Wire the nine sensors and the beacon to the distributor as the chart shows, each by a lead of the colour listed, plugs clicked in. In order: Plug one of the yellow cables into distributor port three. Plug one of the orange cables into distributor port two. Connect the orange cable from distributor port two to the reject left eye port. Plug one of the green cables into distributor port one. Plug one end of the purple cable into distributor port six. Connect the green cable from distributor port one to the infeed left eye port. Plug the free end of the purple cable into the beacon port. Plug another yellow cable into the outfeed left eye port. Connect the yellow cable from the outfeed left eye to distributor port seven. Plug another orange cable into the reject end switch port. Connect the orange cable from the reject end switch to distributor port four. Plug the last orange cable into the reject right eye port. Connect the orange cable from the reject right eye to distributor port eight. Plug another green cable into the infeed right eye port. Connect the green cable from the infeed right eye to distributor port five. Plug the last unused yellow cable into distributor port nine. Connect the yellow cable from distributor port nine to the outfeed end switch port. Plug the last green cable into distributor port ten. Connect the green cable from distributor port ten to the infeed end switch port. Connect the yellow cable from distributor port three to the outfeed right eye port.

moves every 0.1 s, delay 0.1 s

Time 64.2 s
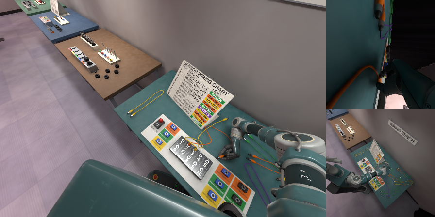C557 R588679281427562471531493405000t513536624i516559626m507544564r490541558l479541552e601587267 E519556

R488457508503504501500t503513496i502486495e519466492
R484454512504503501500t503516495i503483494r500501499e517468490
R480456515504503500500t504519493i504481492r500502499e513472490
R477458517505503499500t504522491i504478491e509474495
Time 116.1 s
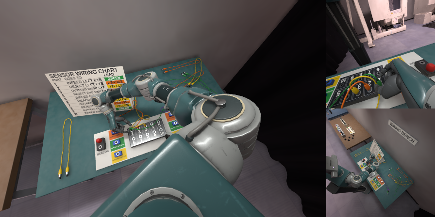C564 R449659296576564489483503402012t515528624i516566625m506543572r490540566l479539560e486596322 E456564

R494445501500502502500e510476522
R495440501501504503500e513475522
R496439502501506504500e515474521
R498438503501507505500e518474520
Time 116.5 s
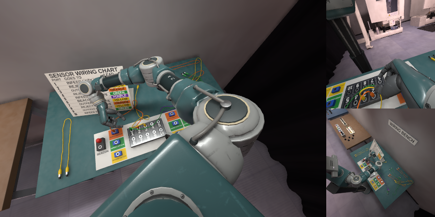C564 R446635297572567486478503402012t515528624i516566625m506543574r490540566l479539560e491586332 E456564

R499438504502509507500e521472520
R502438505503512509500e528470521
R504439506503515511500e535471520
R508444507505517513500
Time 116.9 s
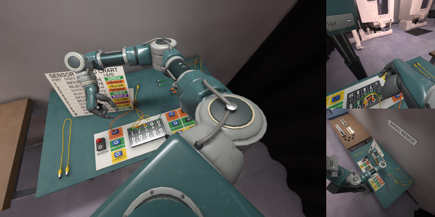C564 R446609299560577478463503407012t515528624i516566625m506543574r490540566l479539560e501573341 E456564

R511452508507519515500
R514468508509521515500
R515486508510521514500
R517512510510520513500
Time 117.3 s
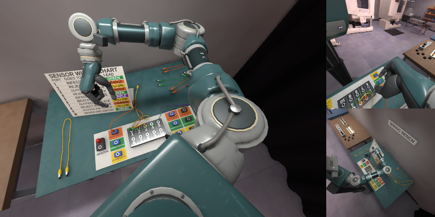C564 R450592303534590475437502423012t515528624i516566625m506543574r490540566l479539560e522563347 E456564

R517535511510518512500
R516550509508514509500e548509491
R513555507506509506500e536510491
R509553506505506504500
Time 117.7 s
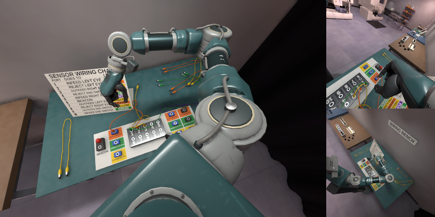C564 R455608308514597481420500440012t515528624i516566625m506543574r490540566l479539560e544565346 E456564

R507548505504504503500
R506539503502503502500
R505531501501502501500
R503517500
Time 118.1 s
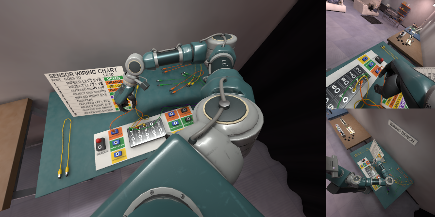C564 R459628310510598485416500445012t515528624i516566625m506543574r490540566l479539560e552570343 E456564

R501505499
R500500499501500500500
hold
R500499498
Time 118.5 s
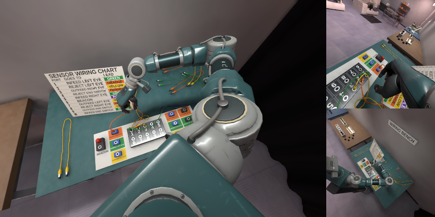C564 R459631311509599486416500445012t515528624i516566625m506543574r490540566l479539560e553571342 E456564

B500501499
B498509493
B495523481
B492538469
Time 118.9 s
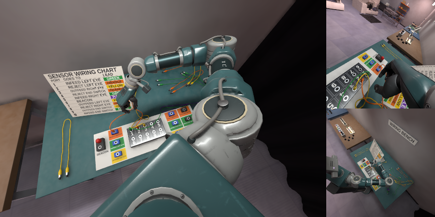C564 R459631310509598485416500445012t515528624i516566625m506543574r490540566l479539560e552571342 E456564

B490549460
B490554457
B490551458
B492542465
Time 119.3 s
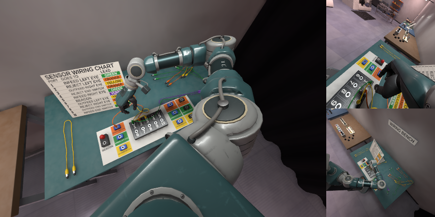C564 R459630310509599486416500445012t515528624i516566625m506543574r490540566l479539560e552571346 E456564

B494529476
B498513489
hold
hold
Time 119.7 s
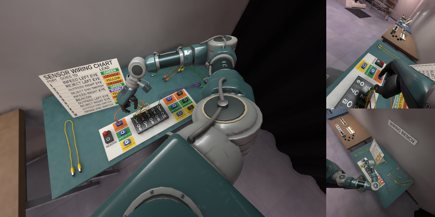C564 R460630312510599486416500445012t515528624i516566625m506543574r490540566l479539560e554571344 E456564

hold
hold
hold
hold
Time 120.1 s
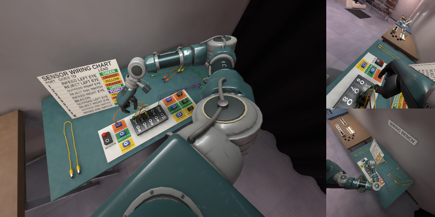C564 R459630311509599486416500445012t515528624i516566625m506543574r490540566l479539560e553571342 E456564

hold
hold
hold
R511503509502505500500
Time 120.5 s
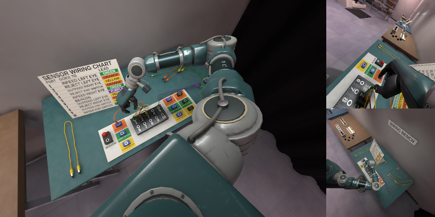C564 R459630311509599486416500445012t515528624i516566625m506543574r490540566l479539560e553571342 E456564

R523507520505511500500
R533511530508517499500
R539513536510522498500
R541514539511524497500
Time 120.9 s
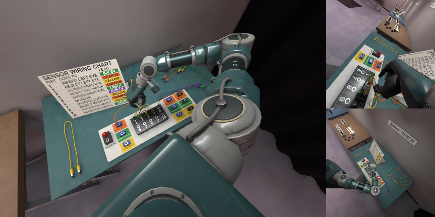C564 R470634322508599492407505463012t515528624i516566625m506543574r490540566l479539560e564567338 E456564

R541515538512525496500
R542515536512525494500
R543513534512524493500
R545512533512524492500
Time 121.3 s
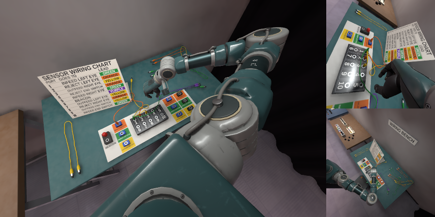C564 R489641339515599505401515501012t515528624i516566625m506543574r490540566l479539560e579559330 E456564

R548511531512524491500
R550510530513524491500
R551510528513524491500
R552510527513524491500
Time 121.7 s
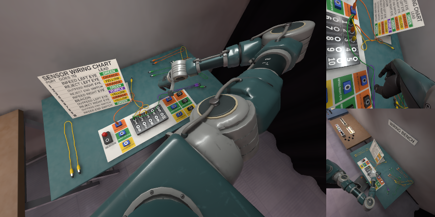C564 R511646354531594515411523540012t515528624i516566625m506543574r490540566l479539560e586553325 E456564

R552509527514523491500
R552509527516522492500
R551510527516522492500
R551512528517522492500
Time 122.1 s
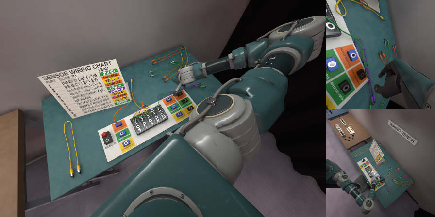C564 R534649366548585520433521572012t515528624i516566625m506543574r490540566l479539560e589549322 E456564

R550513530517521491500
R547517529516519490500
R543521527515517489500
R535525522512513490500
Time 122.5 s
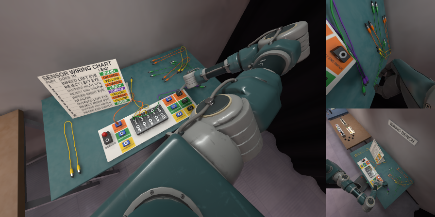C564 R556655380565573522460508591012t515528624i516566625m506543574r490540566l479539560e586554324 E456564

R525526516509509492500e481526513
R514525509505506495500
R505521504503503498500
R503513499
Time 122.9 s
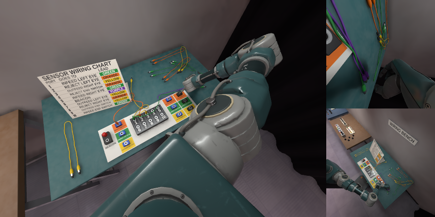C564 R566666386574564521472500596012t515528624i516566625m506543574r490540566l479539560e579564329 E456564

R501503498500500499500
hold
R499500499
hold
